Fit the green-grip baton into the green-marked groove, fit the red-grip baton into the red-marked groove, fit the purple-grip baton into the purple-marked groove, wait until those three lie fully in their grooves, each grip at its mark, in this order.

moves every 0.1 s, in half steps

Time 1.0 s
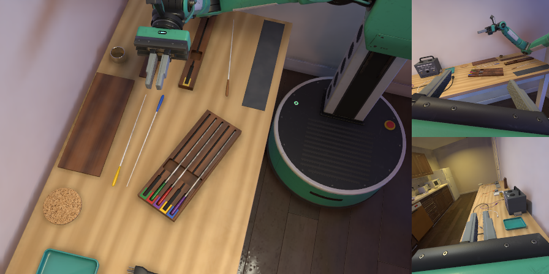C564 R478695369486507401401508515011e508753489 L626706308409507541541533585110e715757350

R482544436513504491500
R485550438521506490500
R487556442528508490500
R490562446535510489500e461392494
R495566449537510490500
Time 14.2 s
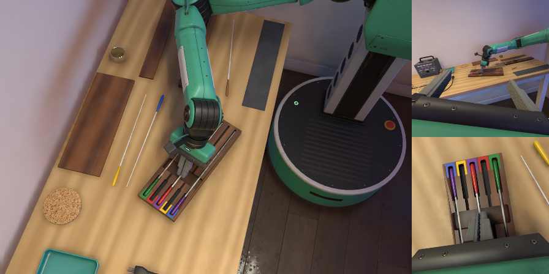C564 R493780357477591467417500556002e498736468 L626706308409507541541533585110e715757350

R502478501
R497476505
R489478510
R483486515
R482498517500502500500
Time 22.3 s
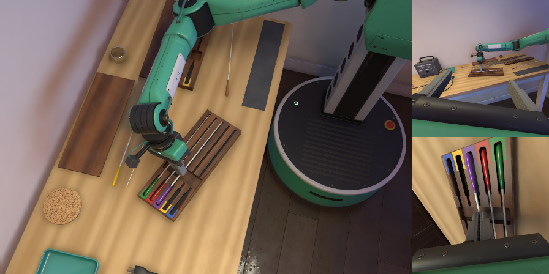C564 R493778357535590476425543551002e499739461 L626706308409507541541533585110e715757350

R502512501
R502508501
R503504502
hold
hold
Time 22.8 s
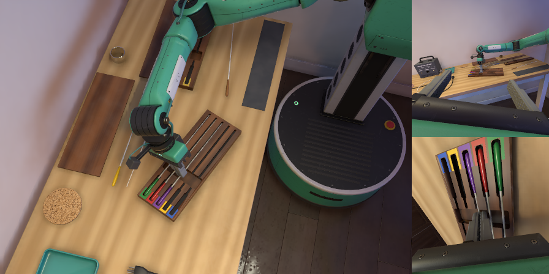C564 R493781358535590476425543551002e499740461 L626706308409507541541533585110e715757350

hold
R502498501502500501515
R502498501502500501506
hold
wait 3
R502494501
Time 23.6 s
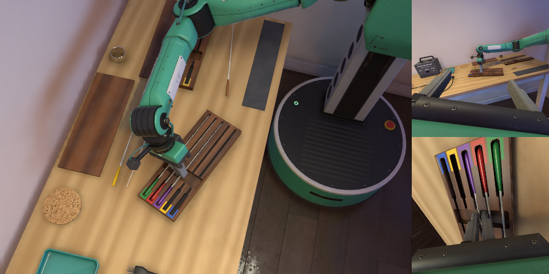C564 R493781357535591476425542551007e499740460 L626706308409507541541533585110e715757350

R500488504
R496480507
R493474507
R492470509
R492470509
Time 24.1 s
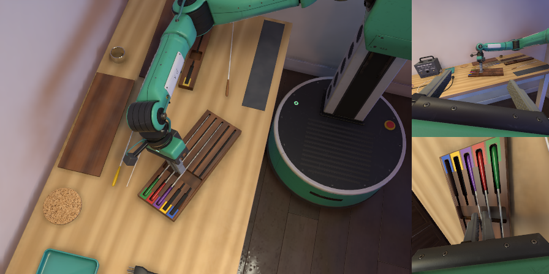C564 R492776359535591476425542551007e499738461 L626706308409507541541533585110e715757350

R496476507
R500488504
hold
hold
R503478502500500500540
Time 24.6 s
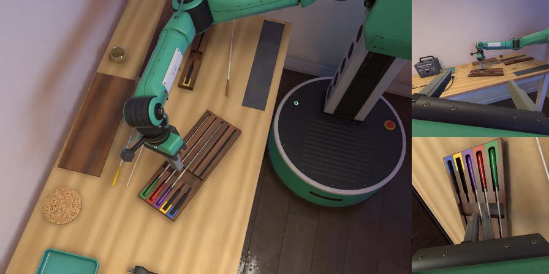C564 R491773359535591476425542551007e498737461 L626706308409507541541533585110e715757350

R506456506500500500540
R515438514499500502540
R524430522500500500540
R533424533498500499540e493478522
R538426541500500500540
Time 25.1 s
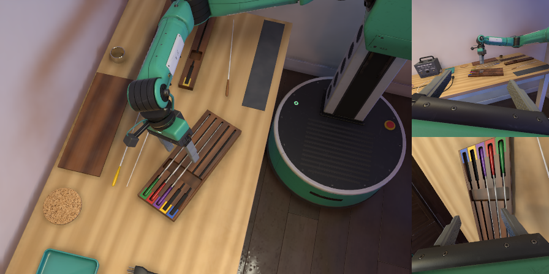C564 R495758364535591476425542551087e497731466 L626706308409507541541533585110e715757350

R539440539500500500523
R534456532
R521478518
R507492507
hold
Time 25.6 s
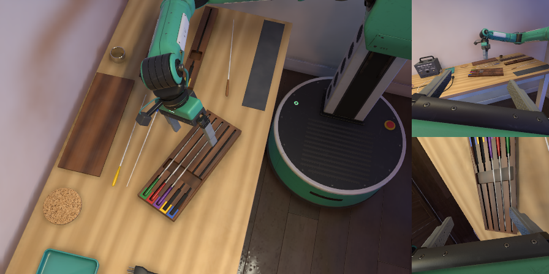C564 R501748370534591476425542551110e495725472 L626706308409507541541533585110e715757350

hold
hold
hold
hold
hold
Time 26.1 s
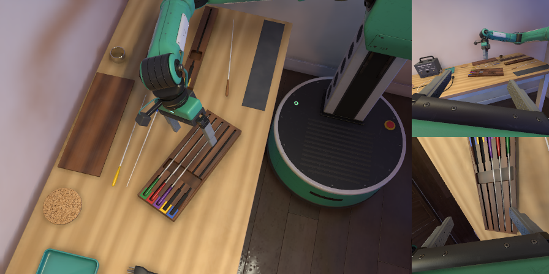C564 R501748370535591476425542551110e495725472 L626706308409507541541533585110e715757350

hold
hold
hold
hold
hold
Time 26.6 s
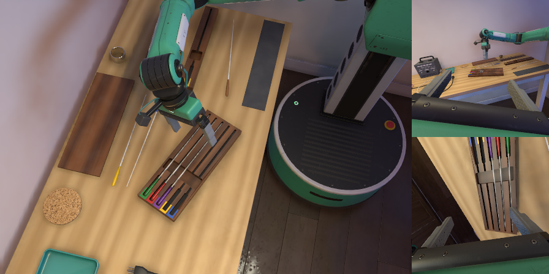C564 R501748370535591476425542551110e495725472 L626706308409507541541533585110e715757350

hold
hold
hold
hold
hold
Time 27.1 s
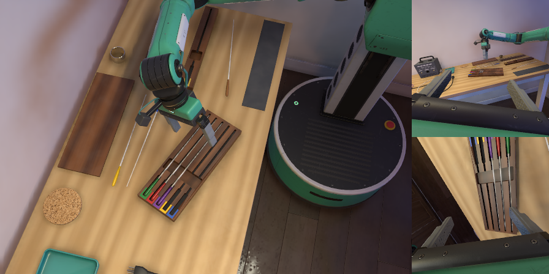C564 R501748370535591476425542551110e495725472 L626706308409507541541533585110e715757350

done
